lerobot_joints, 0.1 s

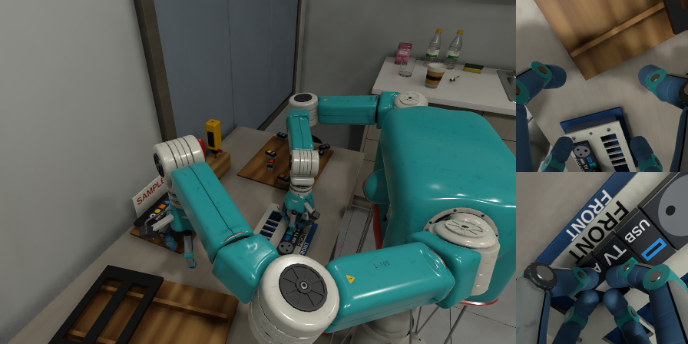R joints 83 25 -76 112 -100 85 -66, 333 1 72, 2 7 -100, 98 -21 1, 10, tips 0 -13 120, 13 0 121, 0 10 119, -13 0 120. L joints 89 59 -63 84 -81 103 61, 517 275 245, 0 0 -100, 96 26 -1, 76, tips 0 45 123, 44 0 123, 0 -45 123, -44 0 123. Torso joints 401. Base. Camera 291 684 757, 18 -79 -59, -98 -22 0
{"right_j1.pos": 83.2, "right_j2.pos": 25.3, "right_j3.pos": -76.0, "right_j4.pos": 111.6, "right_j5.pos": -99.7, "right_j6.pos": 84.6, "right_j7.pos": -65.8, "right_grip.pos": 8, "right_thumb_x.pos": 0.0, "right_thumb_y.pos": -13.1, "right_thumb_z.pos": 119.8, "right_index_x.pos": 13.3, "right_index_y.pos": 0.0, "right_index_z.pos": 120.8, "right_middle_x.pos": 0.0, "right_middle_y.pos": 10.3, "right_middle_z.pos": 118.9, "right_ring_x.pos": -12.8, "right_ring_y.pos": 0.0, "right_ring_z.pos": 120.5, "left_j1.pos": 89.4, "left_j2.pos": 59.4, "left_j3.pos": -63.4, "left_j4.pos": 84.4, "left_j5.pos": -81.4, "left_j6.pos": 102.5, "left_j7.pos": 60.9, "left_grip.pos": 60, "left_thumb_x.pos": 0.0, "left_thumb_y.pos": 44.9, "left_thumb_z.pos": 123.2, "left_index_x.pos": 44.1, "left_index_y.pos": 0.0, "left_index_z.pos": 123.1, "left_middle_x.pos": 0.0, "left_middle_y.pos": -44.8, "left_middle_z.pos": 123.1, "left_ring_x.pos": -44.3, "left_ring_y.pos": 0.0, "left_ring_z.pos": 123.2, "t1.pos": 401.1, "forward.pos": 0.0, "left.pos": 0.0, "turn_left.pos": 0.0}

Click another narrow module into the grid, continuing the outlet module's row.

{"right_j1.pos": 83.8, "right_j2.pos": 28.7, "right_j3.pos": -74.1, "right_j4.pos": 113.7, "right_j5.pos": -97.7, "right_j6.pos": 85.8, "right_j7.pos": -63.5, "right_grip.pos": 42, "right_thumb_x.pos": 0.0, "right_thumb_y.pos": -35.1, "right_thumb_z.pos": 122.8, "right_index_x.pos": 33.3, "right_index_y.pos": 0.0, "right_index_z.pos": 122.8, "right_middle_x.pos": 0.0, "right_middle_y.pos": 33.3, "right_middle_z.pos": 122.9, "right_ring_x.pos": -33.8, "right_ring_y.pos": 0.0, "right_ring_z.pos": 122.5, "left_j1.pos": 89.5, "left_j2.pos": 59.4, "left_j3.pos": -63.4, "left_j4.pos": 84.4, "left_j5.pos": -81.4, "left_j6.pos": 102.6, "left_j7.pos": 60.9, "left_grip.pos": 61, "left_thumb_x.pos": 0.0, "left_thumb_y.pos": 44.2, "left_thumb_z.pos": 123.0, "left_index_x.pos": 44.4, "left_index_y.pos": 0.0, "left_index_z.pos": 123.1, "left_middle_x.pos": 0.0, "left_middle_y.pos": -45.1, "left_middle_z.pos": 123.1, "left_ring_x.pos": -44.6, "left_ring_y.pos": 0.0, "left_ring_z.pos": 123.2, "t1.pos": 401.3, "forward.pos": 0.2, "left.pos": 0.0, "turn_left.pos": 0.0}
